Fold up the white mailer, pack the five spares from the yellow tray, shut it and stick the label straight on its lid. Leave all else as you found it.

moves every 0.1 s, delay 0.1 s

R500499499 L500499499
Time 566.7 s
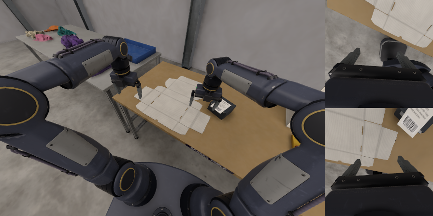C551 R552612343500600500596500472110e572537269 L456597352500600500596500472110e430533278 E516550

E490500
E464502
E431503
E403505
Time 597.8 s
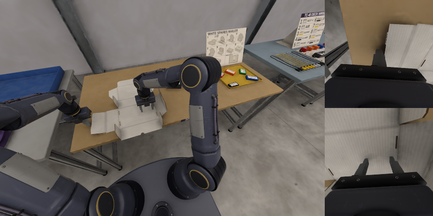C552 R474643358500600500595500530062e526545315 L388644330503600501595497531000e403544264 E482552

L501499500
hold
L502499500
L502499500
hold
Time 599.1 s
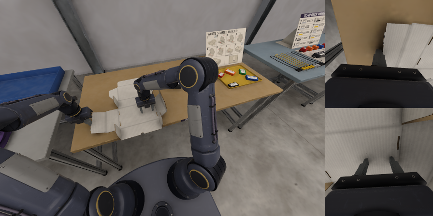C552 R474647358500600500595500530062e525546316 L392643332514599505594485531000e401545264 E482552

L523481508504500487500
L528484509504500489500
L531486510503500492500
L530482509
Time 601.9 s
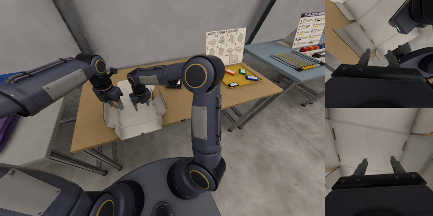C552 R466634355495600502579503561072e528543313 L441607333503600502589498454064e417535257 E482552

R489499495502472505503 L500498481502532502513
R489498495502472505500 L500498481502532503500
R490498495503471505504 L500499481501533503503
R489498494503472505500 L500499482501532502500
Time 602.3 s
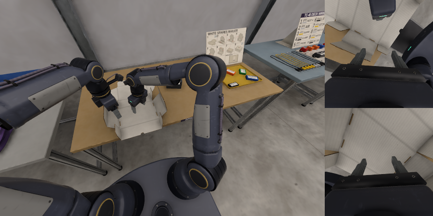C552 R461634353487599501546505589079e530544315 L441606325501600504557503418080e415534249 E482552

R489498495502472504500 L499499482501532502500
R490498495502471504500 L500501481502532502500
R490498494502471505500 L500507481502531503500
R490498494502472505500 L501524484501524502500
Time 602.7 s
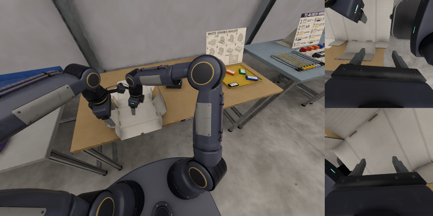C552 R456633351481598497504504600079e532547319 L441607317500600507513507401080e415533241 E482552

R488499494502473506500 L501542489500514501500
R482504492500478512500 L501551492500506500500
R476509490498484519500 L502549494
R472513489495491523500 L502529496
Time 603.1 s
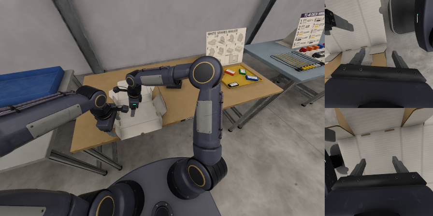C552 R449635348466593489472500596079e535551324 L441627314500600507500507400080e414534245 E482552

R472513490493497524500 L501510498
R483508493495500517500
R494502497498501507500
R499499499
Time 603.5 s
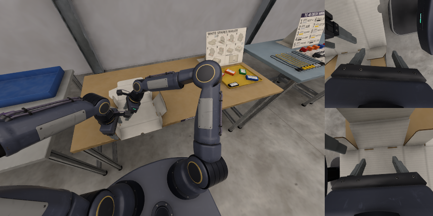C552 R441639345445582482469500595079e540558331 L441630313500600507500507400080e413534246 E482552

hold
hold
hold
R501500500
L500500499
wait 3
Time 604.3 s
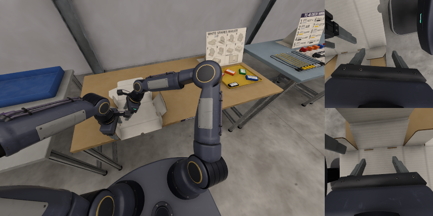C552 R441639345446582482469500595079e540558331 L441630313500600507500507400080e413534246 E482552

R501509499 L500512500
R501518499 L500522501
R501519499 L499516503
R501513499 L499505505
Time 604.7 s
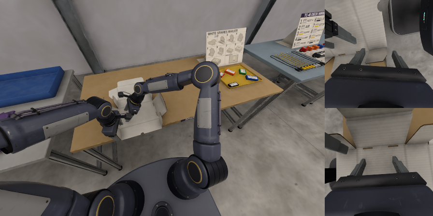C552 R441644345446582482469500595079e539561333 L441636314500600507500507400080e413535250 E482552

R501510499 L498500505
R500508500 L498499505
R500509500 L498498506
L498497506
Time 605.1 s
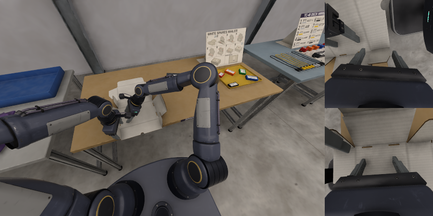C552 R441646346445582482469500595079e539562334 L440636317500600507500507400080e412536253 E482552

L498495505
L498492506
L498490509
L497488511
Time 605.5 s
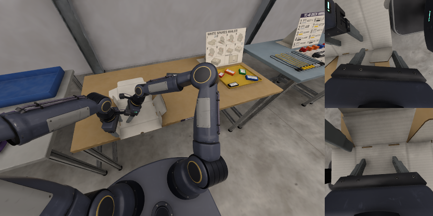C552 R441646346445581482469500595079e539562334 L439633319500600506500506400080e412536253 E482552

L495487514
L494487517
L494489520
L494491522
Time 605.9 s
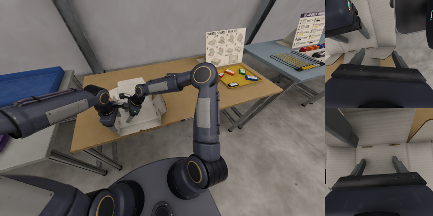C552 R441645346445581482469500595079e539562335 L437628326500600506500506400081e412537256 E482552

L493494524e495506515
L492497524
L492500524
L493504522
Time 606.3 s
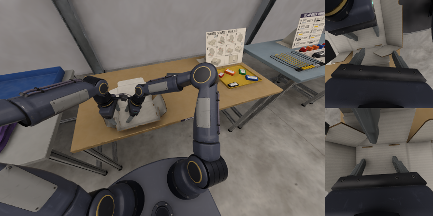C552 R441646346445581482469500595079e539562335 L434626335501600505500505400080e410539263 E482552

L494507520
L494509517
L495510514
L497508508
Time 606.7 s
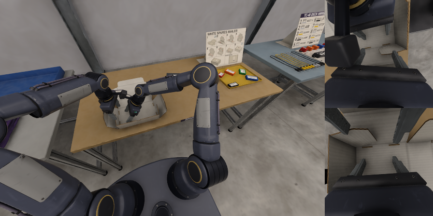C552 R441646346445581482469500595079e539562334 L432628342500600506500506400079e410542269 E482552

L500499494
L503488480
L504481475502495500500
L502478481501488500500
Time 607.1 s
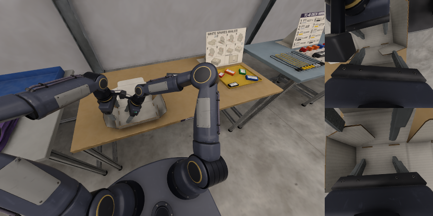C552 R441646346445581482469500595079e539562334 L433623337500600507503507400080e410539262 E482552

L497484506497480499500
L494490534494474498500
L493495548493472497500
L491495550493473498500
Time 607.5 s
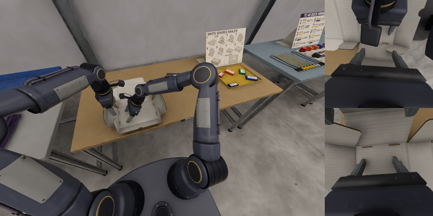C552 R441646346445581482469500595079e539562334 L431618347501600500538499407080e413543273 E482552

L488498550495479498500
L485503552497485499500
L482512549
L482522541500498500500
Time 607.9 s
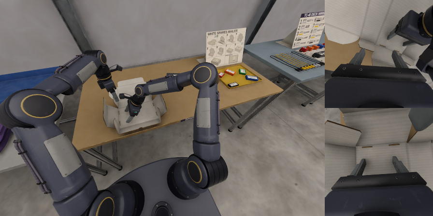C552 R441646346445581482469500595079e539562334 L425620369504600494558492419080e417558294 E482552

L487534523
L494541506
L497527498
hold
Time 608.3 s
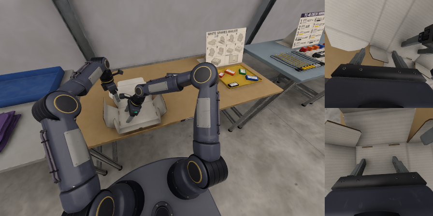C552 R441646346445581482469500595079e539562334 L421635374504600494558492419080e416566300 E482552

hold
hold
L501503497
L502505495
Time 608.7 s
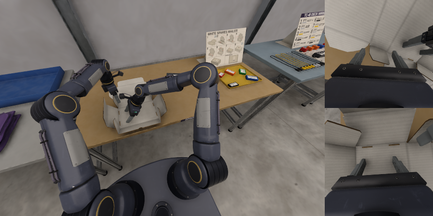C552 R441646346445581482469500595079e539562334 L421635374504600494558493419080e416566300 E482552

L502504494
L502501494
L501498494
L502497494
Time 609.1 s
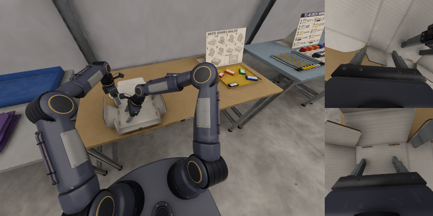C552 R441646346445581482469500595079e539562334 L422636372504600494558493419080e415564298 E482552

L502495494
L503493492
L503490489
L504489487
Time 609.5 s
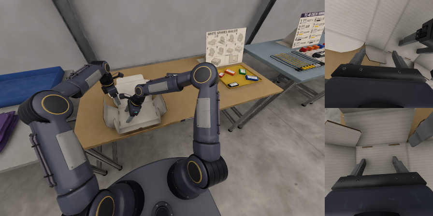C552 R441646346445581482469500595079e539562334 L423633369504600495558494419081e415560295 E482552

L505488484
L506488482
L507489479
L508492478
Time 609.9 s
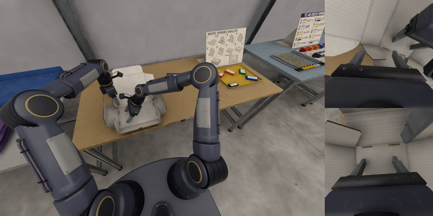C552 R441646346445581482469500595079e539562334 L425628363504600495558494419081e414554289 E482552

L509494476
L509497476
L508500476
L508503477
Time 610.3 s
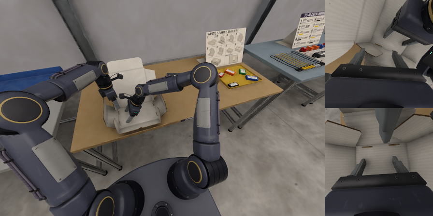C552 R441646346445581482469500595079e539562334 L428626354504600496558494419080e413548282 E482552

L508506479
L507507481
L506509485
L504509489
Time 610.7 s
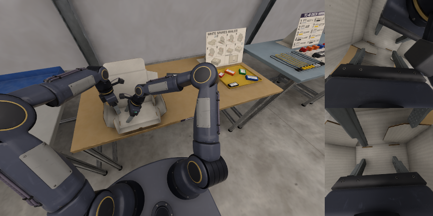C552 R441646346445581482469500595079e539562334 L430628347503600496558494419080e413545277 E482552

L502508493
L501508497
hold
hold
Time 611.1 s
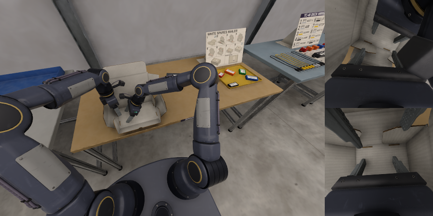C552 R441646346445581482469500595079e539562335 L431629346503600496559495419079e413545276 E482552

R507490501500500499477 L501507499498501499500
R514471502500501498461
R518457498499506496500
R520459490497512493460
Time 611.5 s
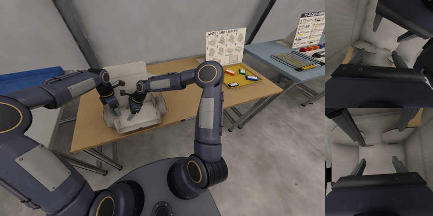C552 R446636346447583483473502596068e543556329 L431629346503600496558495419079e413545276 E482552

R520472481494520489460
R519485474492525485460
R518489469492528484461
R517490468492529484500
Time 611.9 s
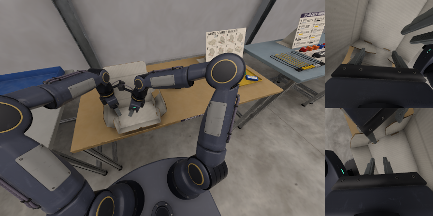C552 R454627336459591491509514599010e543542313 L431629346503600496558495419079e413545276 E482552

R513493469493530486500
R507496469495531487500
R498500469499532490500
R491503470503533493500
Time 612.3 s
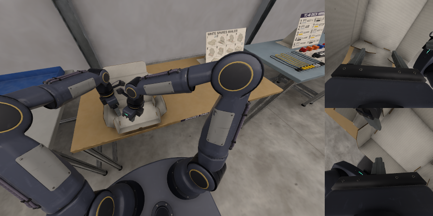C552 R457625323474597500554514583000e539535301 L431629346503600496559495419079e413545276 E482552

R485506471505533495500
R482508472506533496500
R480511472508533497500e461499478
R480516475508531498500e456502478
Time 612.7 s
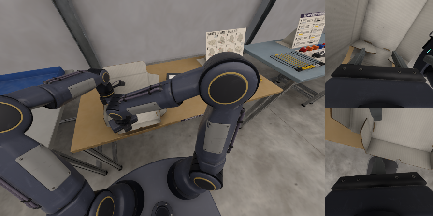C552 R450628311486597519587503549000e525533291 L431629346503600496558495419079e413545276 E482552

R483526487505521499500
R488533500502510499500
R492522508502504500500
R495503511503501502500
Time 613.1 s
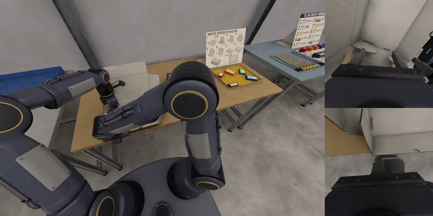C552 R444640309492596527595499530000e510536287 L431629346503600496558495419079e413545276 E482552

R496491513506500503500
R496488515509500503500 L501506498
R495489515511499503500 L502505497
R495490516511499504500 L502505496
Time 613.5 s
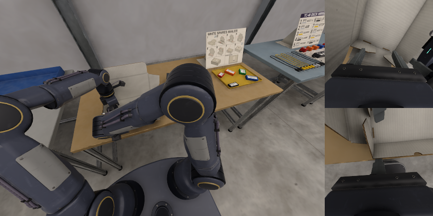C552 R442636315488592538595499530000e511535284 L431629346503600496558495419080e413545276 E482552

R496492516511500504500 L502505496
R496494515510501504500 L502505496
R496496513507500503500
R497497509504500501500 L502505496497501499500
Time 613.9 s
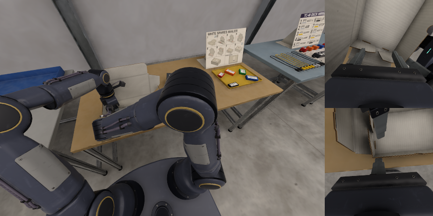C552 R440633322484585550595500530000e509535280 L431630345503600496558495419080e413545276 E482552

R499499506 L500504494496507498500
R500500502501500500500 L498503493495514497500
L497504493494518498500
L497504494495519499500
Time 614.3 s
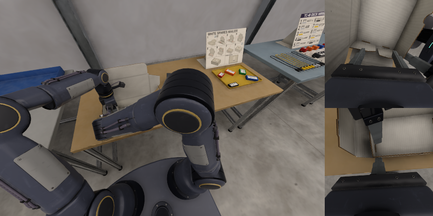C552 R439633323484584552595500530000e509535280 L430629344504600493544492411080e412545276 E482552

L499505495498515499500
L500507496500510500500
L501507496503505501500
L502508497505503501500
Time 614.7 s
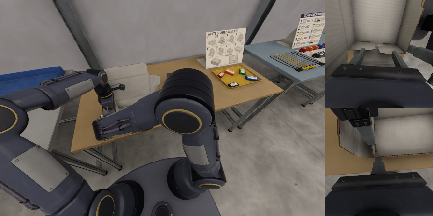C552 R439633323484584552595500530000e509535280 L429629344501600496530496405079e411545274 E482552

L502510496504501501500
L502511496
hold
hold
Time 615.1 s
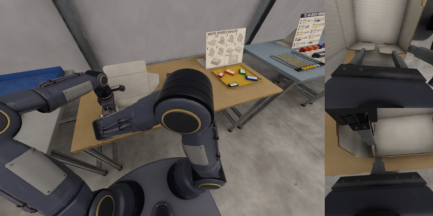C552 R439633323484584552595500530000e509535280 L429629344500600499529499404079e411544273 E482552

R519490496499500500510 L502512496501500500500
R538482495497500499513
R553483502495500499500
R560488512493500498520
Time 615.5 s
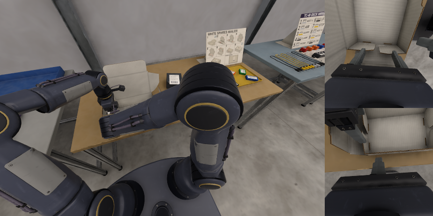C552 R453628323484586548595500530003e523531281 L429629344501600500529500404079e411544272 E482552

R564490516492501497500
R564490516492501497507
R562492516493500497500
R564493517493500497509
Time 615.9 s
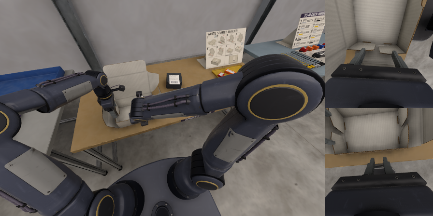C552 R479624330488592538595500530025e549530282 L428629344500600500529500404078e411544272 E482552

R564494518493501497500
R564496519493501497510
R562497520493500497500
R561498522493500497505
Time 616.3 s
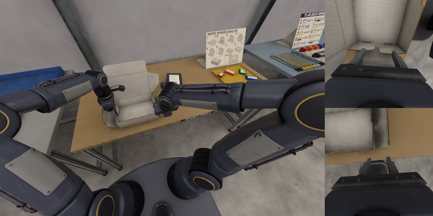C552 R507622338491595528596500529044e566533276 L428629344500600500529500404079e411544272 E482552

R552498529492500497500
R541498539492500497509
R517499548494500497500
R497500556495500497500
